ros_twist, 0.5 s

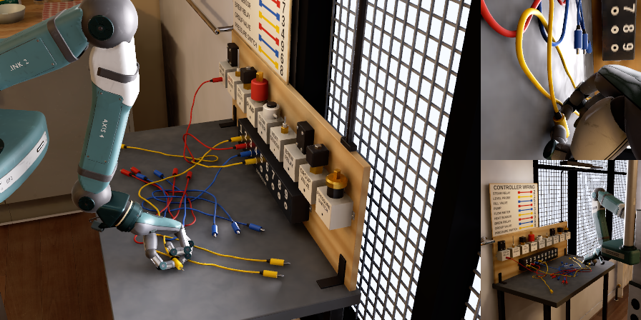R 456 20 1, 44 -43 -79, 73 69 4, 0, tips 17 36 106, 19 59 107, 7 44 66. Base. Camera 722 -908 808, -12 86 -50, 99 14 0

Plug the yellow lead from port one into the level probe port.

twist: {linear: {x: 0.000, y: 0.000, z: 0.023}, angular: {x: 0.00, y: 0.00, z: 0.00}}
gripper: {position: 0.000}
thumb: {thumb_x: 0.000, thumb_y: 0.000, thumb_z: 0.000}
index: {index_x: 0.000, index_y: 0.000, index_z: 0.000}
middle: {middle_x: 0.000, middle_y: 0.003, middle_z: -0.008}
cmd_vel: {linear: {x: 0.000, y: 0.000}, angular: {z: 0.000}}
